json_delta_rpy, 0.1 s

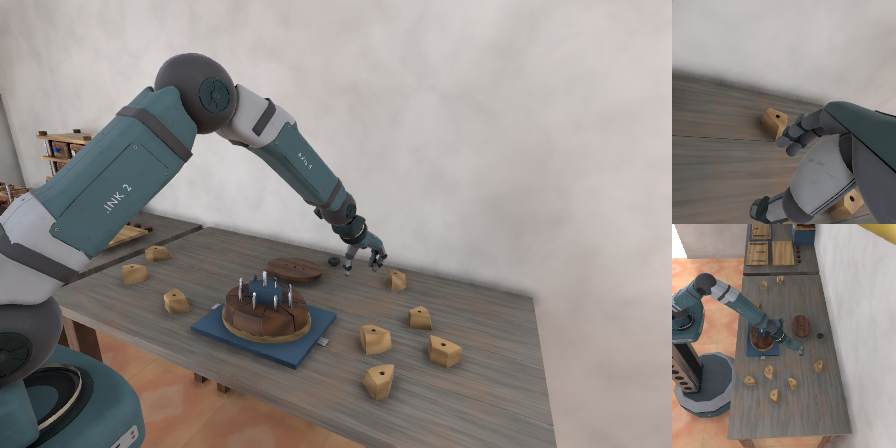R 690 -210 106, 15 18 -97, 79 -61 1, 63, tips 15 8 124, 24 86 126, 6 86 126. Base. Camera -93 -431 514, 88 33 -34, 36 -93 3

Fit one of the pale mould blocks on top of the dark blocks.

{"arm": {"position": {"x": 20.9, "y": -11.6, "z": -5.1}, "rotation": {"roll": 1.1, "pitch": -0.6, "yaw": -2.2}, "grip": 0.66}}
